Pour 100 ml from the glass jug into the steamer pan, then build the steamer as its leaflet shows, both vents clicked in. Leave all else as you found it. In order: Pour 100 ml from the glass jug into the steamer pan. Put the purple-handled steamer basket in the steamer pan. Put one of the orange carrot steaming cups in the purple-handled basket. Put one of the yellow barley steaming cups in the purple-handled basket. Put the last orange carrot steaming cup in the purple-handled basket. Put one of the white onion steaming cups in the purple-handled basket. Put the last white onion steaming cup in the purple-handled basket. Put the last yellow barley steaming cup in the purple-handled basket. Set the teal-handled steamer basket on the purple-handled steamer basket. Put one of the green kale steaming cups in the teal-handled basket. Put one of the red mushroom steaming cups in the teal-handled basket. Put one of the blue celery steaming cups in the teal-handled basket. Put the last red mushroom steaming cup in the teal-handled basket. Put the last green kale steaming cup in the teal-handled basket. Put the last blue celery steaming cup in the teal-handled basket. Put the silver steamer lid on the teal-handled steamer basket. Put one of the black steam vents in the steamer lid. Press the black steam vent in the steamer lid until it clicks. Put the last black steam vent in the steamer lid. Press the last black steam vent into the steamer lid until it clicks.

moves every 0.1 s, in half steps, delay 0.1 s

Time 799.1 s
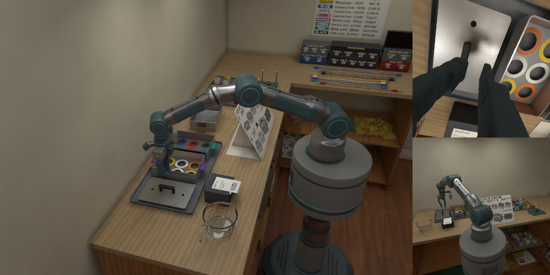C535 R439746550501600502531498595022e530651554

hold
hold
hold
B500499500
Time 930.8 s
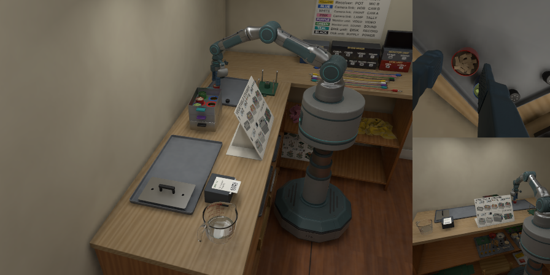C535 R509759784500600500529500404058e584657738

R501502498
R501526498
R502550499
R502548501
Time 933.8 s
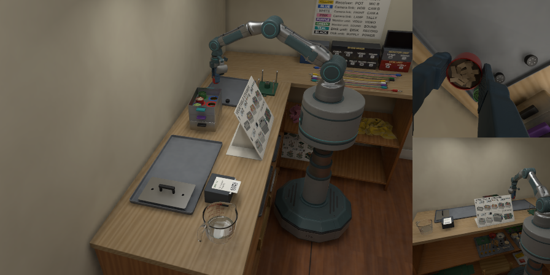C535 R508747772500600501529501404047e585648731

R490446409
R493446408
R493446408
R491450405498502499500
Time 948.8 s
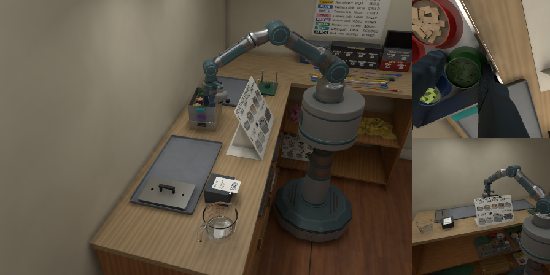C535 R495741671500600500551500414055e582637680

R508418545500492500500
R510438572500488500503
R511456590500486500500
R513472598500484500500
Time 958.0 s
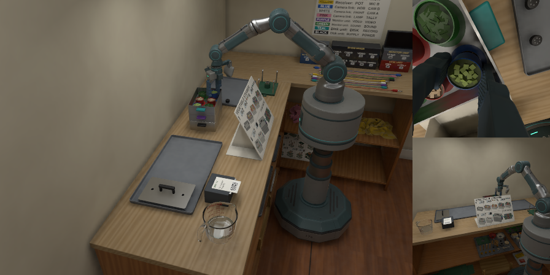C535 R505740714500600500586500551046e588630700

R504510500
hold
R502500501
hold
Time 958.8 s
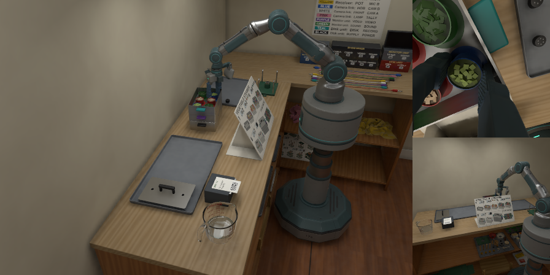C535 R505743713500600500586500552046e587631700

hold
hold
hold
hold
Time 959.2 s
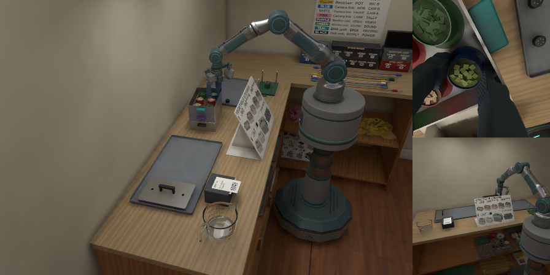C535 R505743713500600500586500552046e587631700

hold
R503498499500500500510
R503498499500500500509
hold
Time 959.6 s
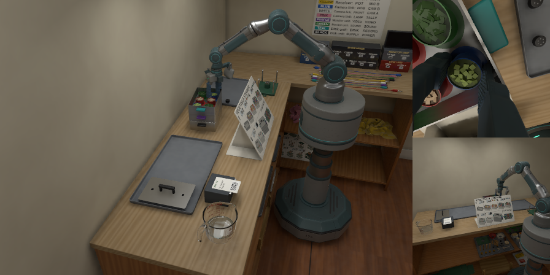C535 R505743713500600500586500552046e587631700

hold
R503496502
R503494502
R503482502
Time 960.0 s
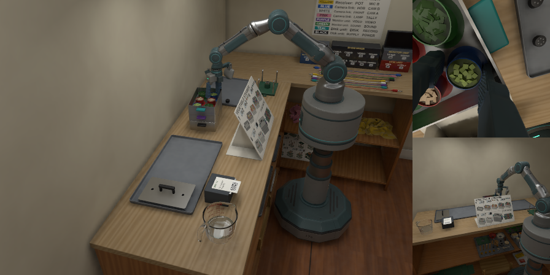C535 R505743713500600500586500552055e587631700

R503452502
R502424497500498500500
R492422479500488500500
R479442459500476500479
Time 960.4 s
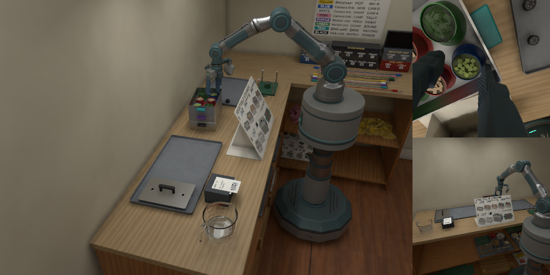C535 R505734713500600500585500552055e590627700

R470470444500468500500
R468488439500466500500
R468494439498466499500
R471496447499470501500
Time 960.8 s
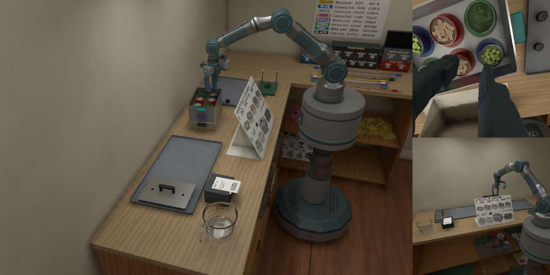C535 R499726703500600501572500569034e588629695

R486498470499484501500
R500498490
hold
R502496503
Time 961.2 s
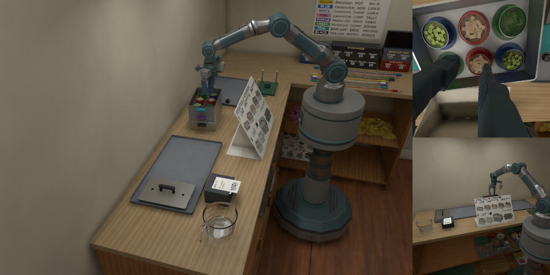C535 R494726695500600500562500578034e585632691

hold
B500504500
B500512500
B500520500
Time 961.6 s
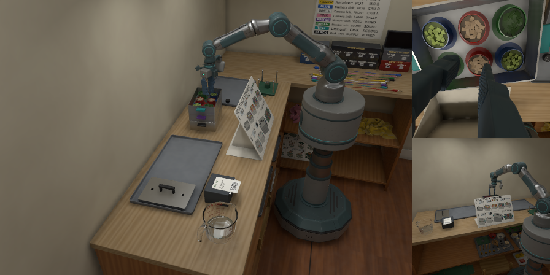C535 R494726695500600500563500578034e585632691

B500528500
B500535500
B500542499
B500548499
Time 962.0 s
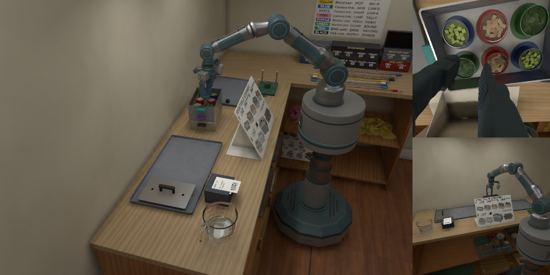C535 R491726684500600500563501578034e581632680

B501554500
B501559500
B500563500
B500567500
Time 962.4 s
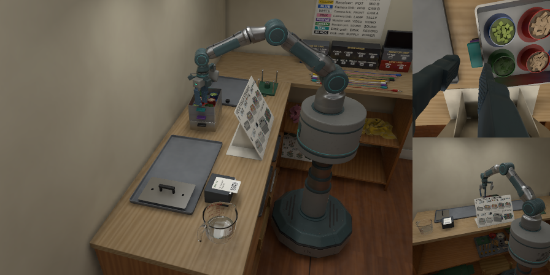C535 R483726663500600500563501578034e574632659

B500570500
B500571499
B500572499
B500573500
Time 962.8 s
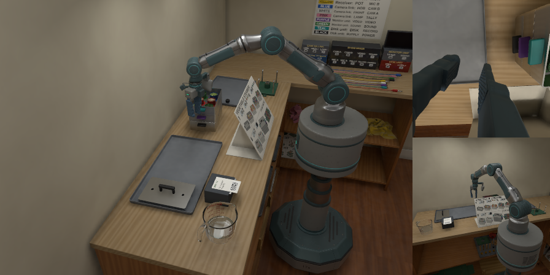C535 R474726635500600500563500578034e565632631

B501572500
B501570500
B500567500
B500564499
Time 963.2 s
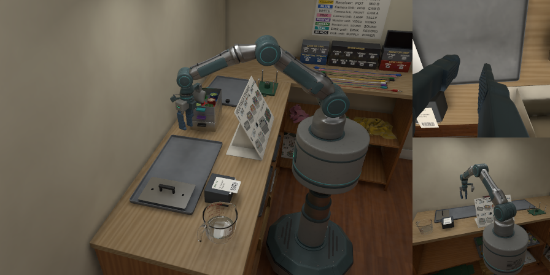C535 R464726606500600500563500578034e555632602

B500560499
B500555500
B500549500
B500542500
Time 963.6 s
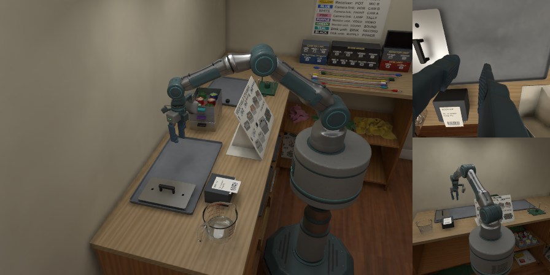C535 R456726582500600500563500578034e547632578

B500536500
B500529500
B500521500
B500513500
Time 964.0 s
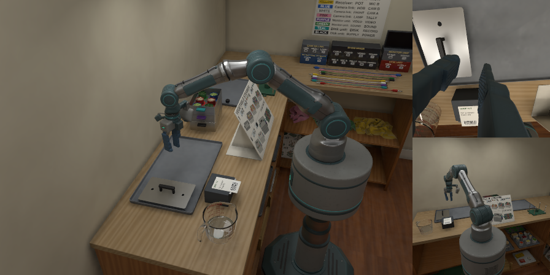C535 R451726567500600500563500578034e542632563

hold
hold
hold
R492526481500490500500 B500500500
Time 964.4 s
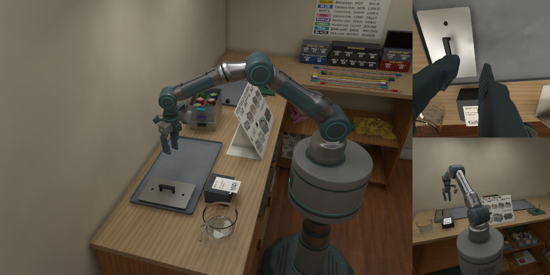C535 R450726564500600500563500578034e540632559

R483554460500478500500
R477572450500474500500
R476574451500472500500
R478576452500472500500
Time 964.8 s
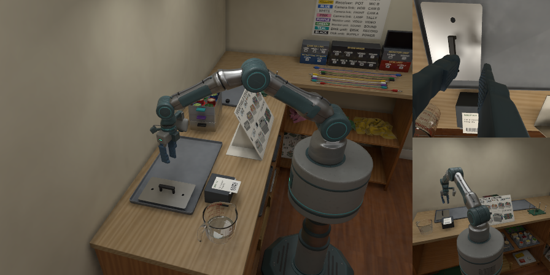C535 R446736557500600500553500585034e536638556

R480574454499472503500
R482562462499476503500
R489546472499482503500
R495524485499490503500
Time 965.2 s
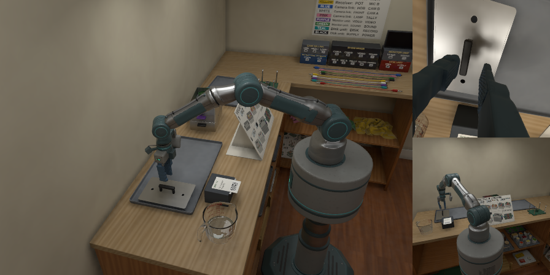C535 R441752547501600500535500594034e529650551

hold
hold
hold
R503504497500502500500
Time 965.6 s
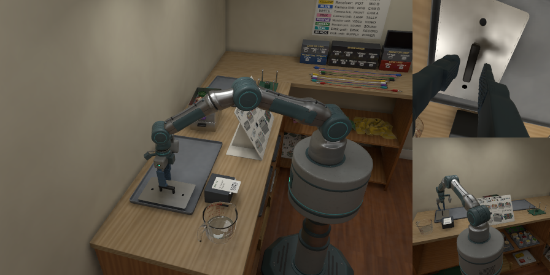C535 R440755545500600500530500595034e528653550

R504516492
R505534494
R504546499
R501538497
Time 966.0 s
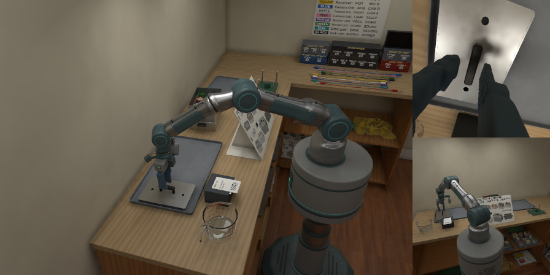C535 R440759544500600500531500595034e527655549

R501522496
R500510494
R503508495
hold
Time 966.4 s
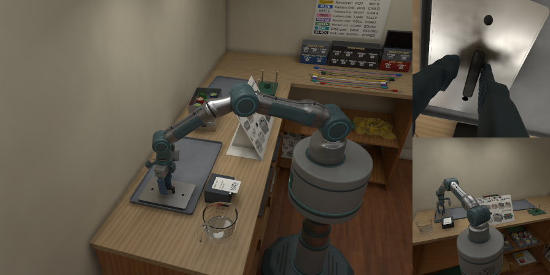C535 R440766543500600500531500595034e525659549

hold
R503496501500500500466
hold
hold
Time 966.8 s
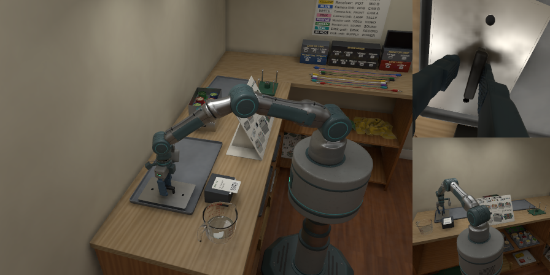C535 R440767543500600500531500595034e525660549

hold
hold
hold
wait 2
R503474501
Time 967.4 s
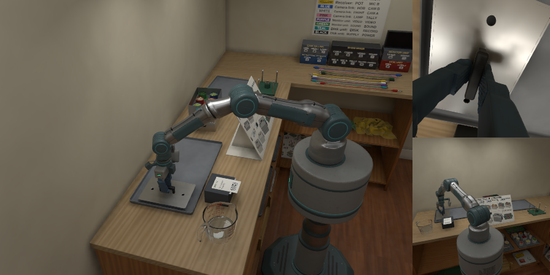C535 R440767542500600500531500595015e525660549

R504448505500502500500
R505422517500514500500
R509412535500526500500
R509418548500532500500
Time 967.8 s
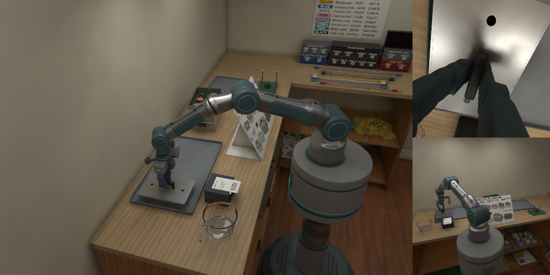C535 R440758544500600500535500594015e527654549

R510428554500536500500
R509436554500538500500
R510434555500538500500
R511434554500538500500
